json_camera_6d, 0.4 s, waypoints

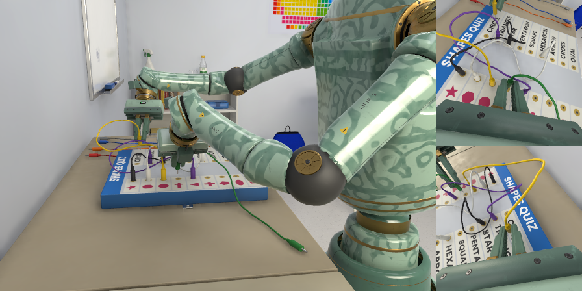R -231 -24 1086, -3 89 -46, -100 -1 5, 10. L -99 39 904, -20 51 84, 96 -6 27, 10. Base. Camera 359, 1 -97 -26
{"right": {"position": [-0.231, -0.024, 1.086], "rotation": [-0.035, -0.461, -0.887, -0.999, -0.014, 0.046], "gripper": 0.010}, "left": {"position": [-0.099, 0.039, 0.904], "rotation": [-0.189, -0.859, 0.476, 0.962, -0.065, 0.266], "gripper": 0.010}, "base": [0.000, 0.000, 0.000]}

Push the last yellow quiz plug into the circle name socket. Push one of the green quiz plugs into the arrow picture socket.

{"right": {"position": [-0.231, 0.003, 1.033], "rotation": [0.009, -0.491, -0.871, -1.000, 0.004, -0.013], "gripper": 0.000}, "left": {"position": [-0.099, 0.039, 0.904], "rotation": [-0.189, -0.859, 0.476, 0.962, -0.065, 0.265], "gripper": 0.000}, "base": [0.000, 0.000, 0.000]}
